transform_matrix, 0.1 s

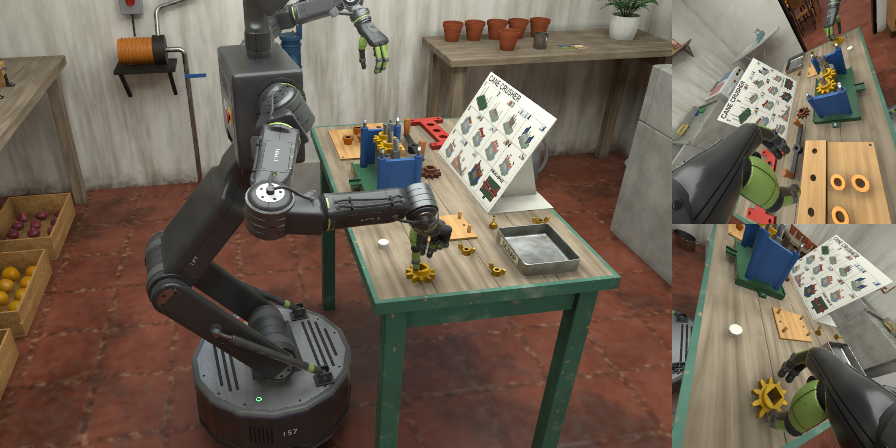R 286 -449 851, -2 1 -100, 70 71 -1, 46, tips 15 16 125, 24 77 125, 6 78 125, -10 40 66, -22 39 60. L 438 338 1060, -1 0 -100, -47 88 0, 45, tips 15 -17 124, 24 -77 125, 6 -77 125, -10 -40 66, -21 -39 60. Base. Camera -231 -1501 1615, 25 83 -50, 96 -29 0
right matrix: -0.712 0.702 -0.022 0.286 0.702 0.712 0.009 -0.449 0.022 -0.009 -1.000 0.851; gripper: 0.046; thumb: 0.015 0.016 0.125; index: 0.024 0.077 0.125; middle: 0.006 0.078 0.125; ring: -0.010 0.040 0.066; little: -0.022 0.039 0.060
left matrix: -0.884 -0.468 -0.011 0.438 -0.468 0.884 -0.001 0.338 0.010 0.005 -1.000 1.060; gripper: 0.045; thumb: 0.015 -0.017 0.124; index: 0.024 -0.077 0.125; middle: 0.006 -0.077 0.125; ring: -0.010 -0.040 0.066; little: -0.021 -0.039 0.060
base: 0.000 0.000 0.000

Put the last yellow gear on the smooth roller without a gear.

right matrix: -0.711 0.703 -0.019 0.287 0.703 0.711 0.007 -0.450 0.019 -0.008 -1.000 0.835; little: -0.021 0.039 0.060
left matrix: -0.884 -0.468 -0.011 0.438 -0.468 0.884 -0.001 0.338 0.010 0.004 -1.000 1.060; thumb: 0.015 -0.018 0.124
